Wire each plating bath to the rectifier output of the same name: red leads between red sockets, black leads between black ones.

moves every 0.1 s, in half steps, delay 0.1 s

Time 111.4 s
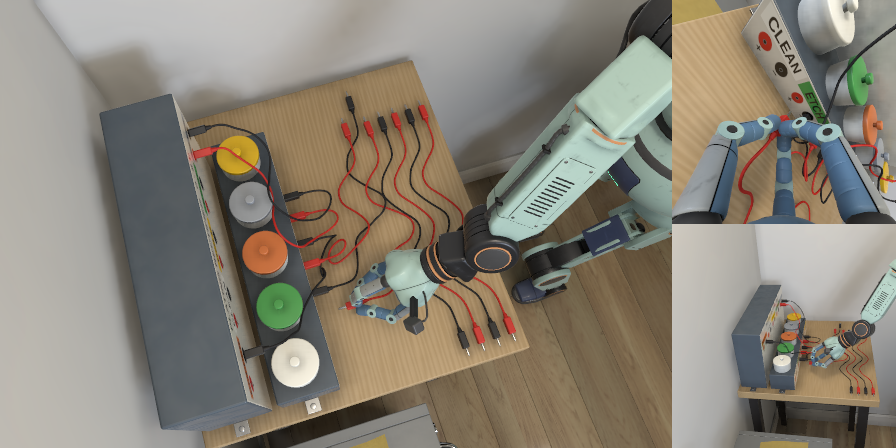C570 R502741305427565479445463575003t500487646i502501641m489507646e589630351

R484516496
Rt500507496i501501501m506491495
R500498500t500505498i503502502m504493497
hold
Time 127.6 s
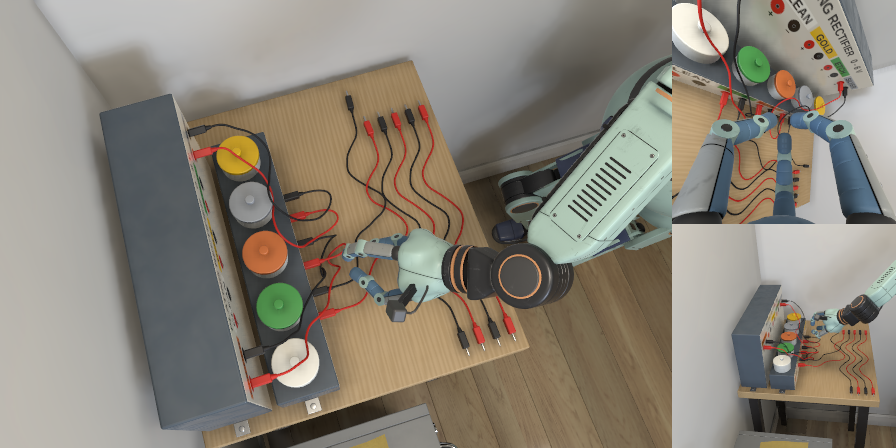C570 R503703315423558527502460592019t500482646i515509646m484510647e601620351

R530530619499552494500t500505498i494497497m507495496
R524536618497554495500t500502501i499499501m502498500
R518544615497556495500t500506497i492496496m508495496
R510552614498556497500t500512494i485491491m515491491
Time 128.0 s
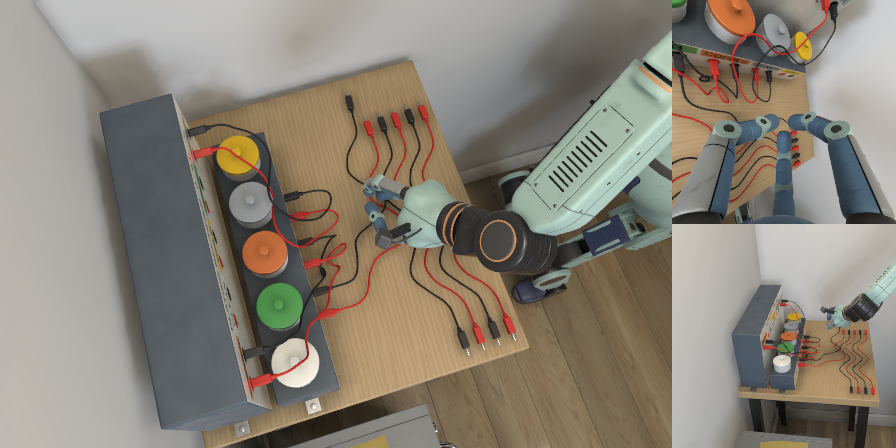C570 R510710341440562551534462586013t500485646i513507646m488507645e600619355

R505560613499556498500t500498501i502501501m498501501
R501562610499556498500m493504504
R499562607498554497500
R499562598499548498500t500498501
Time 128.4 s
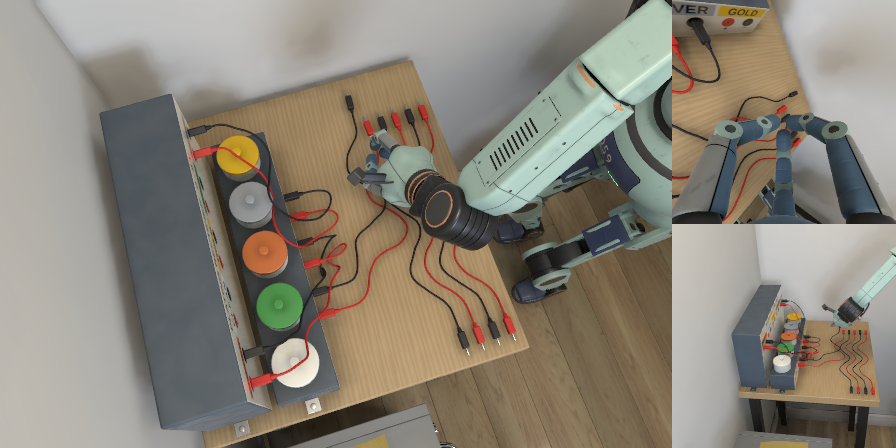C570 R511723366467564570566463565011t500485646i512506645m489506645e590626356

R500562567500532500500
R500562539500518500500
R499560519
R499554510
